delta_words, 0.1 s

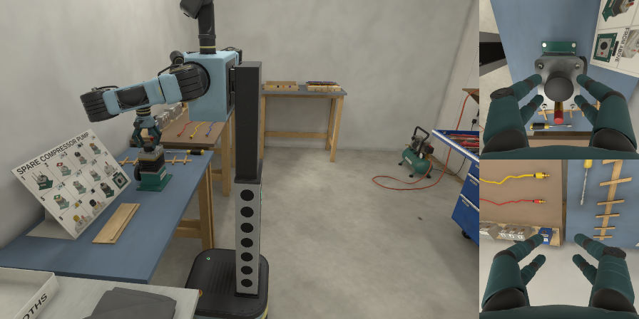R -384 341 1579, -30 93 23, -14 19 -97, 44, tips 19 -30 131, 19 30 131, -19 30 131, -19 -30 131. L -409 461 1175, 0 100 0, -99 0 12, 50, tips 19 33 131, 19 -33 131, -19 -33 131, -19 33 131. Base. Camera 667, 0 42 91, 100 0 0

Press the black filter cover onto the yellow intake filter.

R right 0 open 1t500499500i500500500m500500500r500500500 L left 1 up 15 near 1 tipaway 0 open 1t500501500i500500500m500499500r500500500 B500500500
